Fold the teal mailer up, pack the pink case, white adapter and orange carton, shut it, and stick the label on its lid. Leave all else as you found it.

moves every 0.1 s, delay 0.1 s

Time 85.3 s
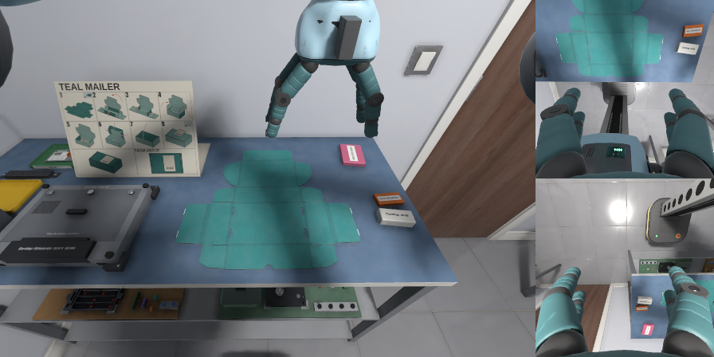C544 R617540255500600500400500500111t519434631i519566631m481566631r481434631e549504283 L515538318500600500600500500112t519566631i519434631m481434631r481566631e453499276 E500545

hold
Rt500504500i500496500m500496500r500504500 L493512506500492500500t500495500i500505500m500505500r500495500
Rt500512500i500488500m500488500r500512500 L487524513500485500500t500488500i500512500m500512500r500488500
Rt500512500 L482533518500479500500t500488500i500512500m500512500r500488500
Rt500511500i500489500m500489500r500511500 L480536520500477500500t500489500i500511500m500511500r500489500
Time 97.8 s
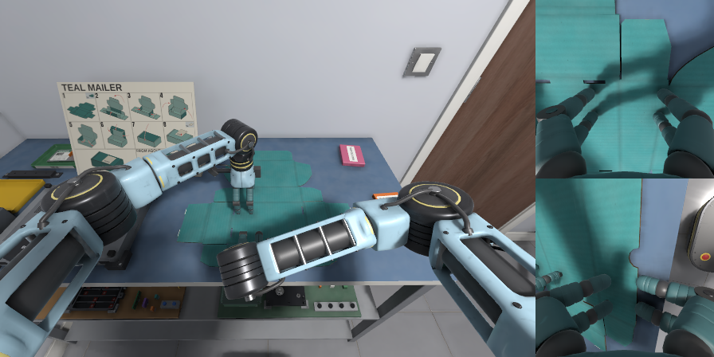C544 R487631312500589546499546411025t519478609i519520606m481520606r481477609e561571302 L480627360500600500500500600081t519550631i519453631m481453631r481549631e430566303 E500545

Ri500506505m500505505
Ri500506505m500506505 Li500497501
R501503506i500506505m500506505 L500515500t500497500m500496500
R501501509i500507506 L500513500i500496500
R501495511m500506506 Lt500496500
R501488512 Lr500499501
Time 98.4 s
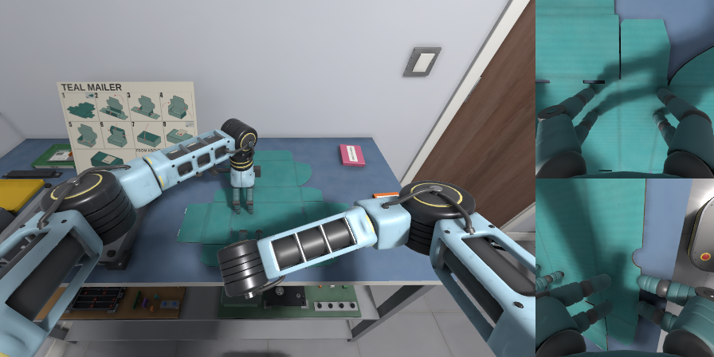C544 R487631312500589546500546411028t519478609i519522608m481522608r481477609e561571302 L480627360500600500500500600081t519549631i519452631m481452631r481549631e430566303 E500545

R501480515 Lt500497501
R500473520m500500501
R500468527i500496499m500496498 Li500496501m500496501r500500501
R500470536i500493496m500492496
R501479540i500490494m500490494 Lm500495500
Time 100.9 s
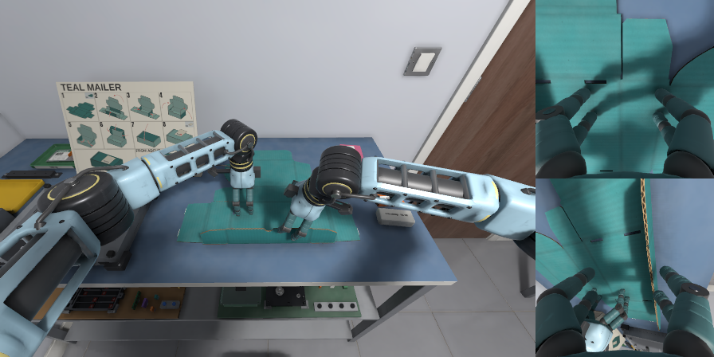C544 R513609332475592530472523407084t519453630i519554633m481549631r481452631e598561289 L480627359500600501499499600083t518547631i519448630m481452630r481549631e429566303 E500545

R521481489486517509500m500499500 Lt500505500i500505501
R523486490486517509500 Lt500506500
R525491490486517509500 Li500504501
R525494492486516509500
R525497493486516509500
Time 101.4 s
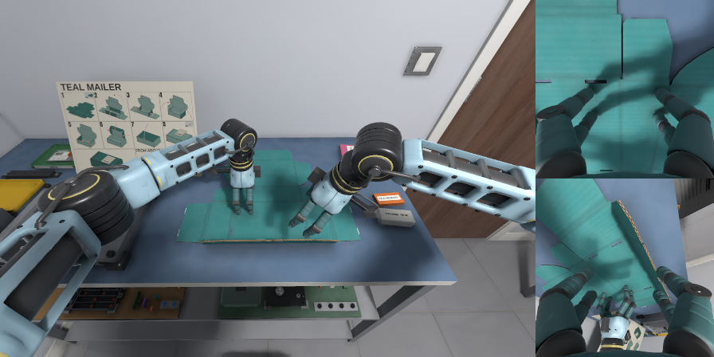C544 R521601326469593519449500414081t519452631i519549631m481549631r481451631e606558281 L480627359500600500500500600080t518548631i519452631m481452631r481549631e429566303 E500545

R523500494486516509500 Lm500498501
R522502495486517509500
R521504496486517509500
R522506497486517508500 Li500502500
R521508498486516508500 Lt500506500m500497500
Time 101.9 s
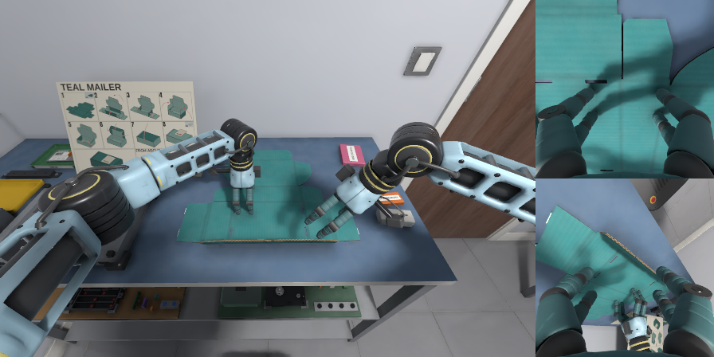C544 R531600323459591510432477431081t519452631i519549631m481549631r481451631e613558272 L480627359500600500500500600080t518548631i519452631m481452631r481549631e429566303 E500545

R519510498486516509500
R516511498486516509500 Li500501500
R513513499486517509500 Lm500496500
R510516499486517508500 Lm500496501
R506519499486517508500
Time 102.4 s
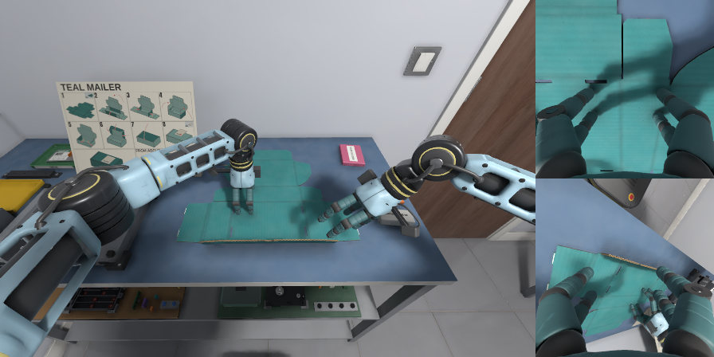C544 R539604321449586503422456455081t519452631i519549631m481549631r481451631e618559264 L480627359500600500500500600081t519549631i519452631m481452631r481549631e429566303 E500545

R502522500487517508500 Li500501501
R497525501487517509500 Lt500504500
R494527501487516509500 Lm500496500
R492528500487516509500
R493523501489514507500
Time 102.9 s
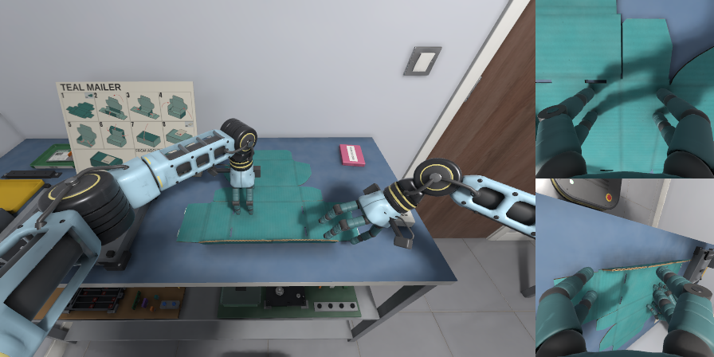C544 R539613321439579500422440484081t519452631i519549631m481549631r481451631e619561261 L480627359500600500500500600081t519550631i519452631m481452632r481549631e429566303 E500545

R496515500 Li500500501
R498507501 Lt500503499i500500501m500495500
Li500499500
Li500500499
Lt500501500i500501500
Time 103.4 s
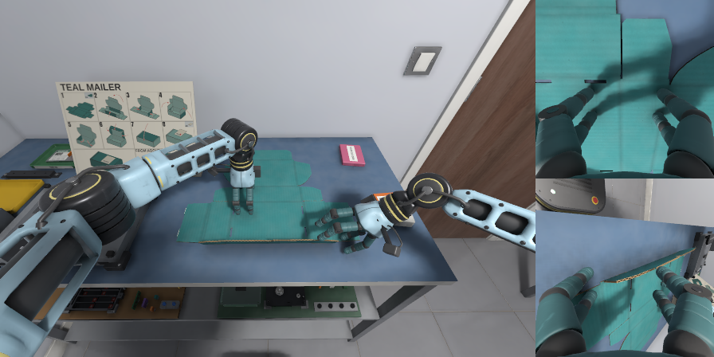C544 R537618320434575500425434500081t519452631i519549631m481549631r481451631e618563260 L480627359500600499500501600084t519551631i519451631m481451631r481548631e430566303 E500545

Li500501500r500501501
Lt500499500
R499500501 Lm500497500r500502501
R498501502 Lt500498501
Lt500498501
Lt500497501i500502501
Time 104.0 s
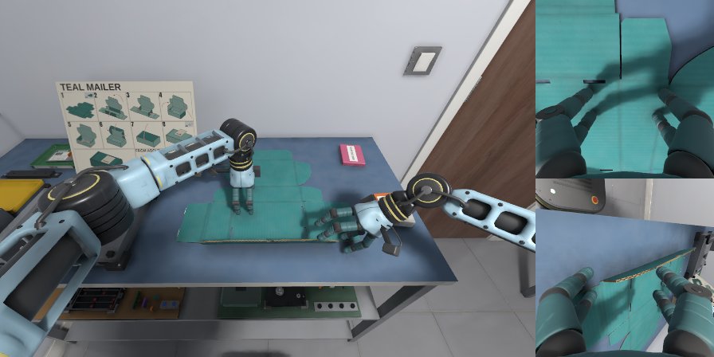C544 R537619321434575500425434500081t519452631i519549631m481549631r481451631e618563260 L480627359501600500500500600085t519551631i519451631m481451631r481548631e429566303 E500545

hold
Lt500496500r500503501
Li500507501m500505501r500496501
R497500501 Lt500491501i500515501m500514501r500487501
R486502503 Lt500489500i500519500m500519500r500483500
R475503506 Lt500492501i500514501m500514501r500487501
R472500515 Lt500495500i500509500m500509500r500492500
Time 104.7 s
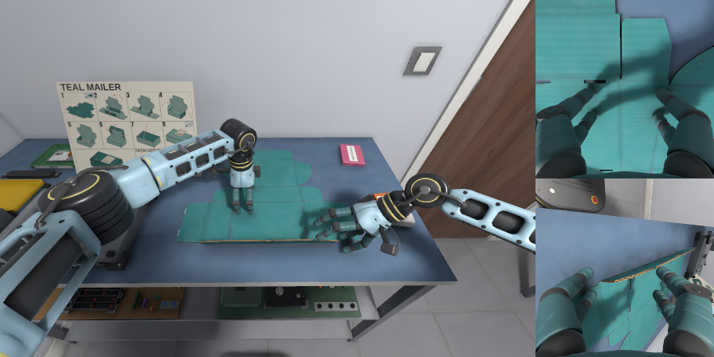C544 R536619321434575500425434500081t519452631i519549631m481549631r481451631e618564262 L480627359501600500500500600079t519547631i519453631m481452631r481547631e429566303 E500545

R476494525 Lt500499500i500504500m500504500r500496500
R478490533e482503530 Lt500501500i500502500m500502500r500498500
R476488536t500501500i500498500m500499500r500507502e479502532 Li500500501m500501501r500499501
R470488533t500507500i500490500m500491500r500517502e477502532 Lt500502501i500500501m500500501r500500501
R466490526500499501500t500508500i500489500m500489500r500513501e476502530 Li500499501r500501501
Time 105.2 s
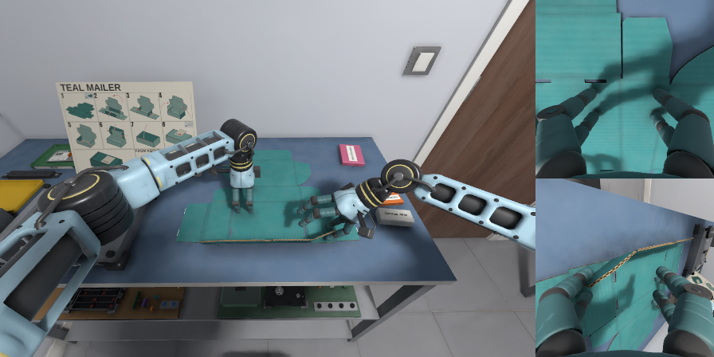C544 R526616330435576500424435500081t519451631i519549631m481549631r481448631e611566273 L480627359500600500500500600073t519544631i519455630m481454631r481544631e429566303 E500545

R462494515500496501500t500499500i500502500m500502500r500501500 Lt500503500r500502500
R459497505500492500500 Lm500499501
R460502494500489500500t500495500 Lr500503500
R462505486501488500500t500497500 Li500498500
R468508479501488500500t500499500 Lt500504500m500499500
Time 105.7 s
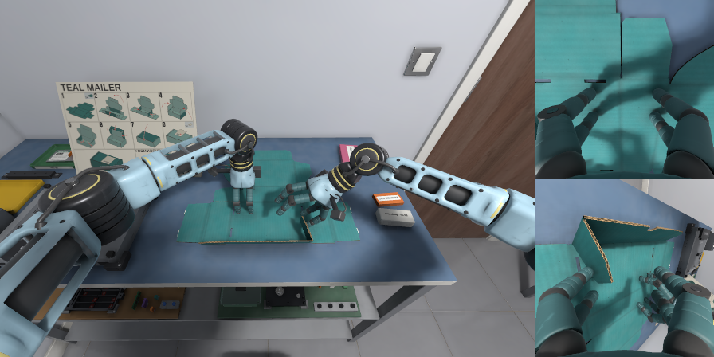C544 R512614335435576495425434494080t519451631i519547631m481548632r481453631e601568284 L480627359500600500500500600073t519544631i519455631m481454631r481544631e429566303 E500545

R475510476500490500500
R484508482500493501500t500502500
R493504492t500505500i500498500m500497500r500502500
R505499507500502500500t500509501i500487500m500487500r500513500
R515496518499507500500t500520500i500470497m500470497r500530497
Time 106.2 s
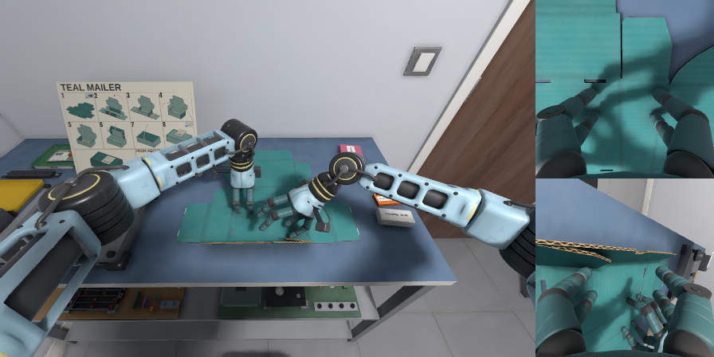C544 R503617328436575487426434484082t518450631i519548631m481548632r481452631e597570287 L480627359500600501500499600073t519544631i519455631m481454631r481544631e429566303 E500545

R524496524499511500500t500530496i500455489m500456489r500545489
R529497523500512500500t500530493i500460484m500459486r500540483
R531500522501511500500t500521494i500473485m500473487r500526484
R529502522501510499500t500506497i500494493m500494494r500505492
R525505526502507498500t500476496i500536502m500530498r500469500
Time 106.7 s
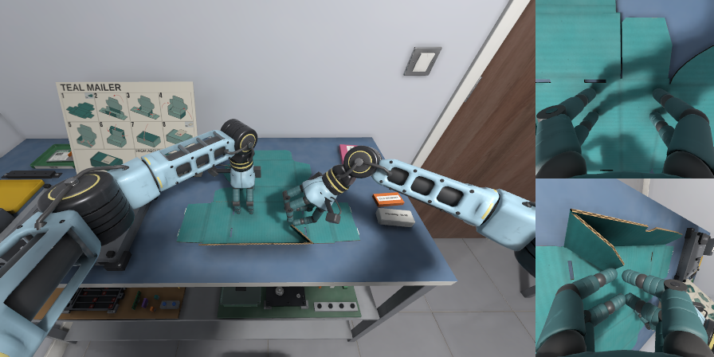C544 R512615336434575495425434494000t518486626i519501619m481506623r481495621e601568284 L480627359500600501500499600074t519544631i519455630m481454631r481544631e429566303 E500545

R521507531503505497500t500484489i500523495m500519489r500480491
R518509535505503496500t500484492i500528498m500525495r500475497
R516509537505502496500t500496494i500511495m500510495r500491495
R517509536504502495500t500498499i500506499m500504499r500498498
R517508536502502495500t500506498i500492497m500491497r500510496
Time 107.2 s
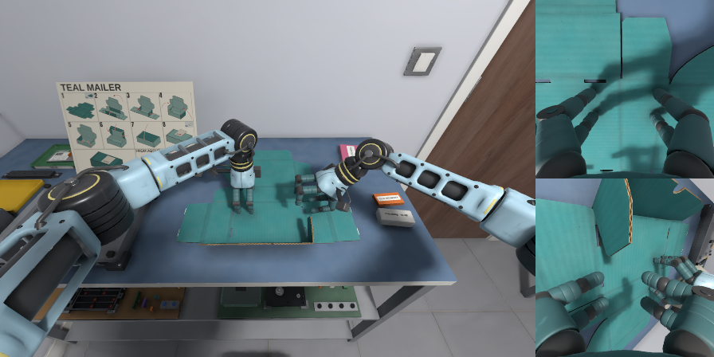C544 R521618348437578503422437496045t518468617i519529616m481530616r481470616e600568285 L480627359500600501500499600074t519544631i519455630m481454631r481544631e429566303 E500545

R518507535501501494500t500503499i500496499m500496499r500504499
R518507534501501494500t500510496i500487494m500487494r500512495
R517508531501501493500t500502495i500501496m500501496r500499497
R517510527501501493500t500501496i500502497
R516512522500501493500t500499498i500503498m500504498r500496498
